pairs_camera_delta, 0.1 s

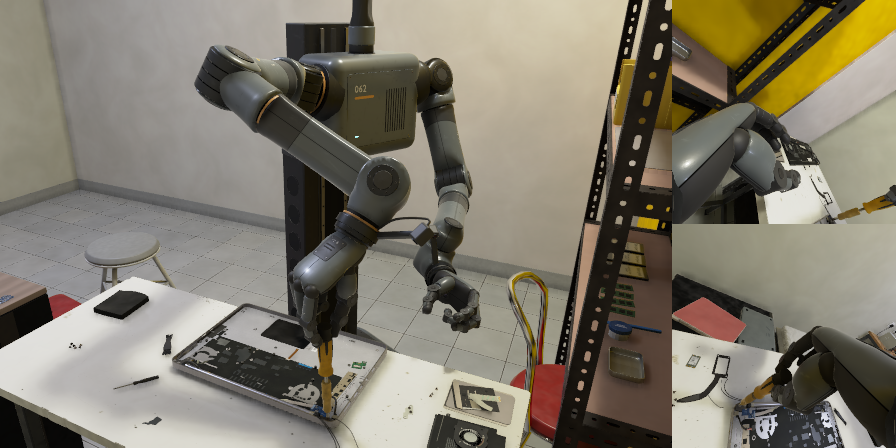R -18 150 717, -5 94 35, -82 16 -55, 6, tips 17 30 123, 25 62 124, 6 45 63, -14 43 56. L 193 161 925, -56 35 -75, -83 -29 47, 40, tips 16 -18 123, 26 -75 124, 6 -75 124, -13 -40 67. Camera 582, 1 -92 -38

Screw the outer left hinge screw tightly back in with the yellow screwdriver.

R: position x=+1 y=+1 z=+3 rotation rx=+0.1 ry=+16.0 rz=+7.1 grip=-6 thumb thumb_x=+4 thumb_y=+15 thumb_z=-4 index index_x=-1 index_y=-15 index_z=-6 middle middle_x=+0 middle_y=+0 middle_z=+0 ring ring_x=+0 ring_y=+0 ring_z=+0 | L: position x=+0 y=+1 z=+0 grip=+1 thumb thumb_x=+0 thumb_y=+0 thumb_z=+0 index index_x=+0 index_y=+0 index_z=+0 middle middle_x=+0 middle_y=+1 middle_z=+0 ring ring_x=+0 ring_y=+0 ring_z=-1
